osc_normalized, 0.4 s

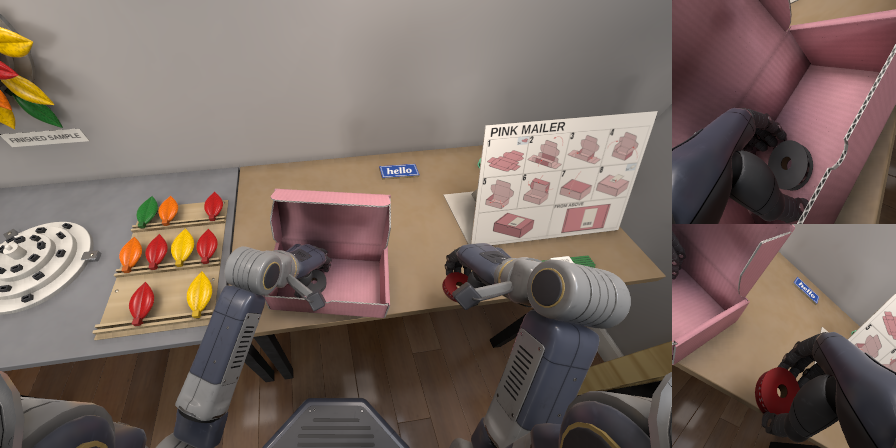R 354 -236 924, 0 0 -100, 99 14 0, 48, tips 15 13 125, 21 76 125, 4 75 126, -12 69 121, -28 90 109. L 414 54 819, 0 0 -100, -83 56 0, 75, tips 15 -2 124, 21 -92 125, 4 -92 125, -13 -92 121, -28 -95 107. Base. Head 0 52. Camera 107 0 1432, 61 0 -79, 0 -100 0

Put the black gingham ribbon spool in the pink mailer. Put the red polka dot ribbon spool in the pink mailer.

[0.000, 0.000, 0.000, 0.000, 0.000, 0.000, 0.32, 0.000, 0.000, 0.000, 0.000, 0.000, 0.000, 0.000, 0.000, 0.000, 0.000, 0.000, 0.000, 0.000, 0.000, 0.000, -0.001, -0.001, 0.091, 0.000, 0.000, 0.000, -0.57, 0.000, 0.000, 0.000, 0.000, 0.000, 0.000, 0.000, 0.000, 0.000, 0.000, 0.000, 0.000, 0.000, 0.000, 0.000, 0.000, 0.000, 0.000, 0.000, 0.000]
